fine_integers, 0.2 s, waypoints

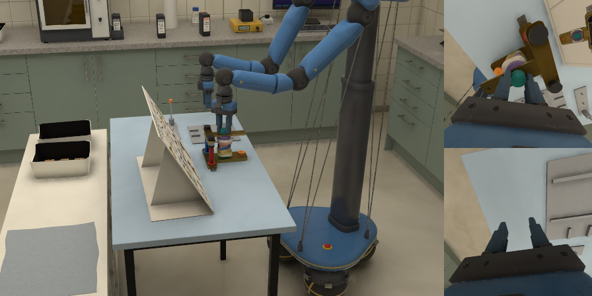R 543 -297 81, 0 0 -100, 23 97 0, 46. L 659 137 137, 0 0 -100, 61 -79 0, 31. Base. Camera 1590 2093 1065, -39 -82 -42, -90 43 0
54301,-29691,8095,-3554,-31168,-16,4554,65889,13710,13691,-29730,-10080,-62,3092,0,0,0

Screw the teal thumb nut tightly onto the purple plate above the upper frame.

54220,-29698,8143,-3555,-31178,-19,4554,65807,13656,13750,-31141,-3537,34,96,-19,-14,-3
